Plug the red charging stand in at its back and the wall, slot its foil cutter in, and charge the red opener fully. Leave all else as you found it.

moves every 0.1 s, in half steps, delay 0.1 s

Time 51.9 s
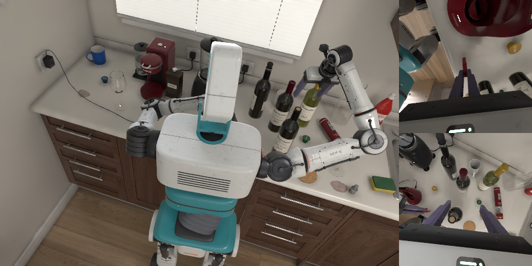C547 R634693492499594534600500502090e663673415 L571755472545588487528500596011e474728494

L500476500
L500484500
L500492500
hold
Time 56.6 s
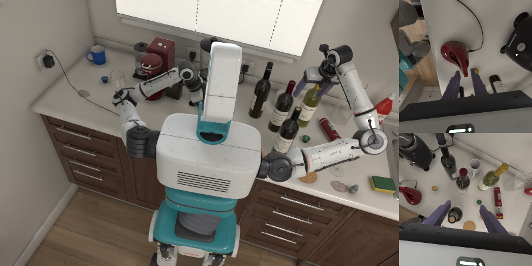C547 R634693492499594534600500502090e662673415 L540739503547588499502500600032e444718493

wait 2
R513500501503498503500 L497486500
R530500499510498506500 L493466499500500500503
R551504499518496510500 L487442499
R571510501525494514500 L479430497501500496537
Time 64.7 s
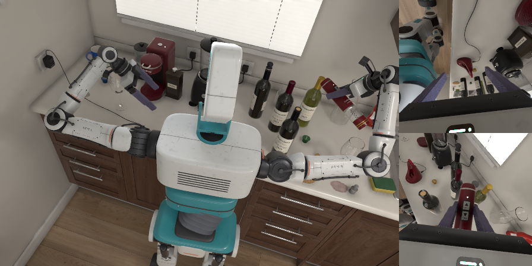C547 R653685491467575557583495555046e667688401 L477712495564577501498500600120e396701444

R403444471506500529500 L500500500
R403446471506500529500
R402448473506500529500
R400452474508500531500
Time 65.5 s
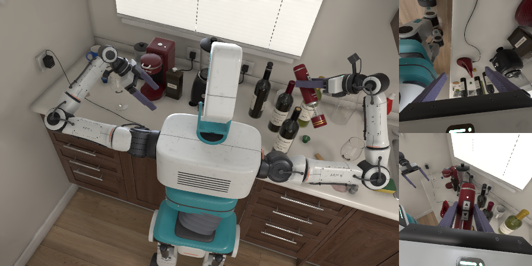C547 R609667481441548565579522557046e667694395 L477712495564577501498500600120e396701444

R394502506507490522500
R396516513507488519500
R401528520510486516500
R405538526509484514500
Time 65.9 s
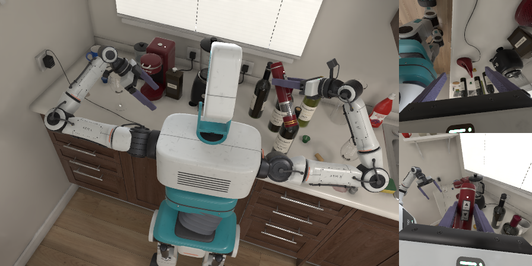C547 R588670483431537563572528563046e667695395 L477712495564577501498500600120e396701444

R408544529509486511500
R413546530508486509500
R413546530508484509500e500468537
R414548531508486509500e498460548
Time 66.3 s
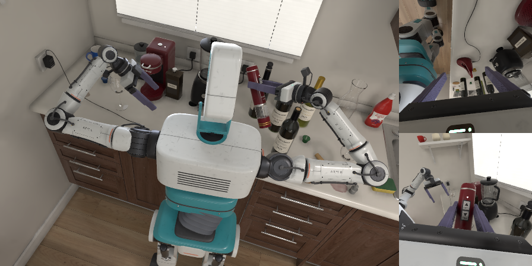C547 R568680489422527556562528573046e667691401 L477712495564577501498500600120e396701444

R414548531511488509500e493458563
R414552529511486509500
R418550527512486511500
R426546521517490514500
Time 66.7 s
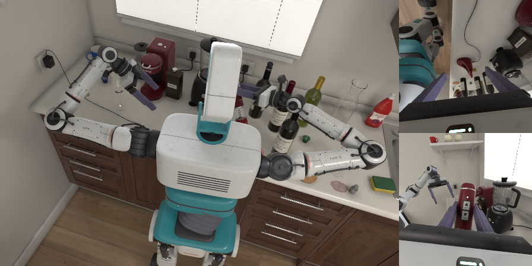C547 R548691495414516549552525582046e665684418 L477712495564577501498500600120e396701444

R437542514520492517500
R452536503522494517500
R470526495525500520500
R485518484526502522500
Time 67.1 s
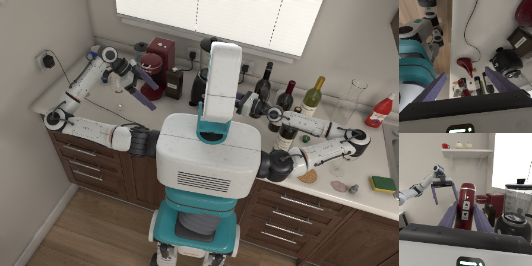C547 R536700496411497545544516588046e662698432 L477712495564577501498500600120e396701444

R496512478527504524500
R504510474527504521500
R505506473524504518500
R504504477518504516500
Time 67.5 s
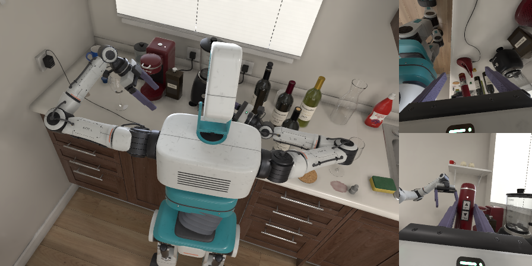C547 R535702491415473545546505589046e661712432 L477712495564577501498500600120e396701444

R502502483514502512500
R501502490510500506500
hold
R500500500500500500500
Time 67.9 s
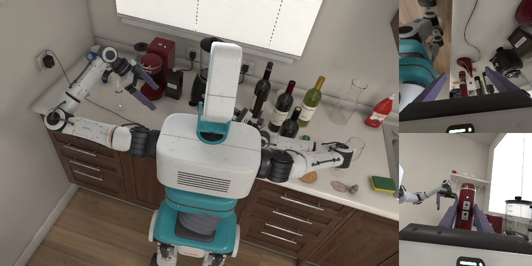C547 R536703488418463543547500588046e660716432 L477712495564577501498500600120e396701444

hold
hold
hold
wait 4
R501506508
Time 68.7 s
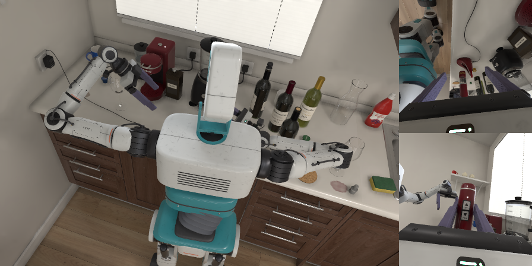C547 R536703488418463543547500588046e660716432 L477712495564577501498500600120e396701444

R500518516502500501500
R500528518
R500532521
R501530520
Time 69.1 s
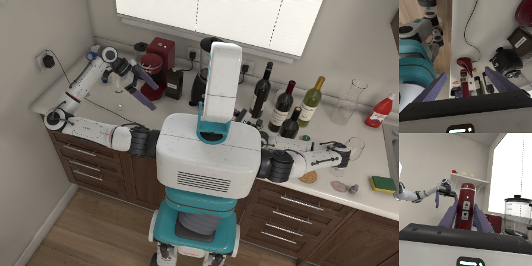C547 R536708492418462543547500588046e659718434 L477712495564577501498500600120e396701444

R501530517500502500500
R499526513
R501522508
R499520504
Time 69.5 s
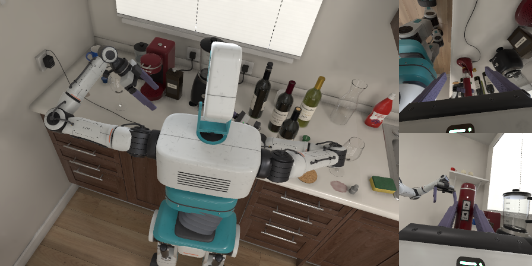C547 R536714495418462544547500588046e657720436 L477712495564577501498500600120e396701444

R500522503
R500522500
R498524499
R500526497
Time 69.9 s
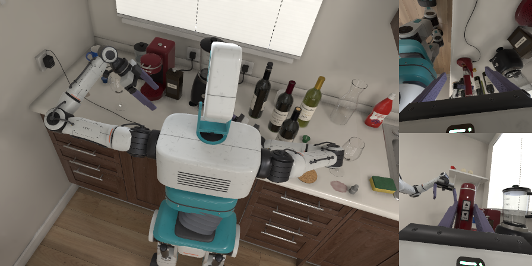C547 R536721495418462544547500588046e656722437 L477712495564577501498500600120e396701444

R500524497
R500524497
R500520497
R498516499
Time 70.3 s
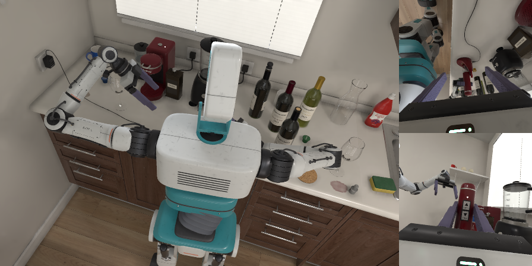C547 R536726495418462544547500588046e655725437 L477712495564577501498500600120e396701444

R498512499
R500506500
hold
hold
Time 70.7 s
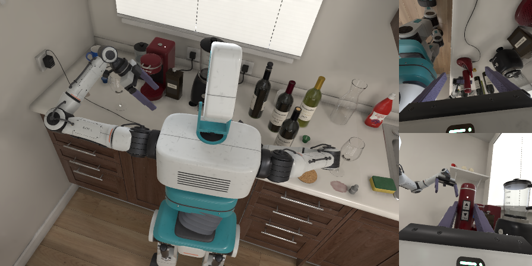C547 R536728495418462544547500588046e655725437 L477712495564577501498500600120e396701444

hold
hold
R500500500502500501522
hold
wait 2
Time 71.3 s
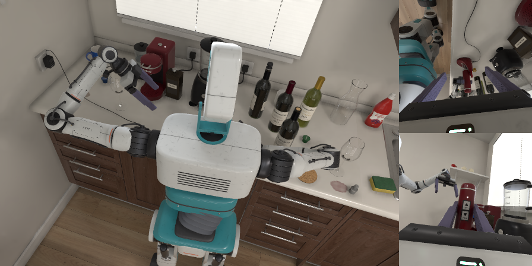C547 R536728495419461543547500588067e655725437 L477712495564577501498500600120e396701444

hold
hold
R507502495
R519506490
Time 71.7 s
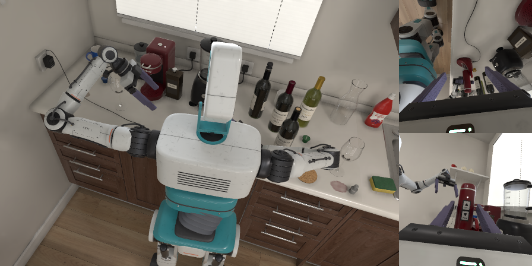C547 R537728494419461543547500588068e655725437 L477712495564577501498500600120e396701444

R534512482
R548514473
R556514464
R561508455
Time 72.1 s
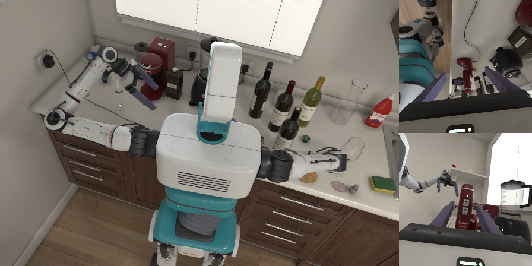C547 R547731489419462544547500588068e660721428 L477712495564577501498500600120e396701444

R556502451
R549496453
R536496462
R522496474
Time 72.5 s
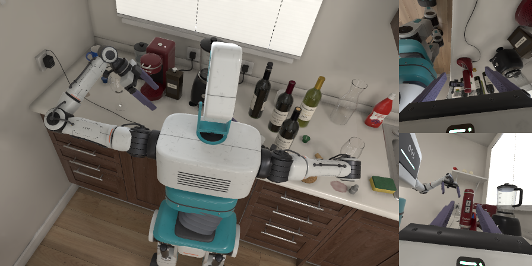C547 R558731479419462544548500588068e665715415 L477712495564577501498500600120e396701444

R512496486
hold
R500500500
hold
hold
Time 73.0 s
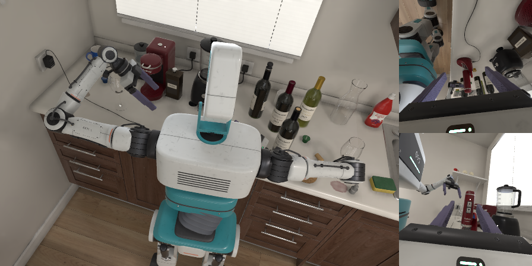C547 R559730477419462544547500588068e666714413 L477712495564577501498500600120e396701444

hold
hold
hold
hold
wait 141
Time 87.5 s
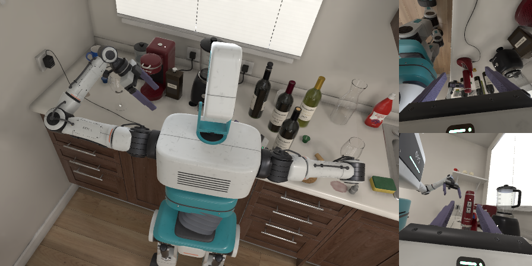C547 R559730477419462544547500588068e666714413 L477712495564577501498500600120e396701444

hold
hold
hold
hold
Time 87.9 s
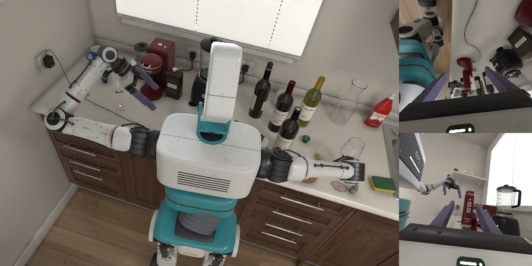C547 R559730477419462544547500588068e666714413 L477712495564577501498500600120e396701444

hold
hold
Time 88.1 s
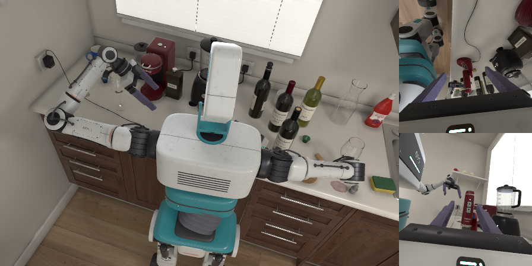C547 R559730477419462544547500588068e666714413 L477712495564577501498500600120e396701444

hold
hold
hold
hold
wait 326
done
